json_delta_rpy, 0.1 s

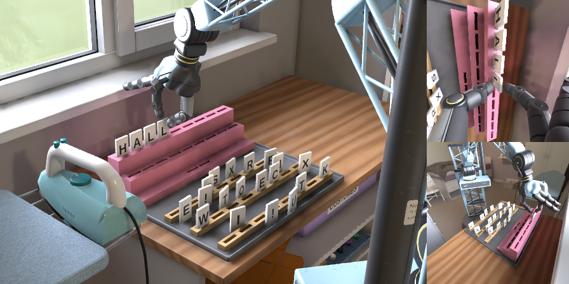R 850 354 171, 29 23 -93, 74 57 37, 18, tips 0 -21 176, 30 127 155, 0 21 178, -30 127 155. Camera -621 545 823, 88 -19 -44, -20 -98 2

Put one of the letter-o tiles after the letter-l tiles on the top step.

{"arm": {"position": {"x": -15.2, "y": -13.6, "z": 0.9}, "rotation": {"roll": -0.3, "pitch": 0.5, "yaw": 1.0}}}
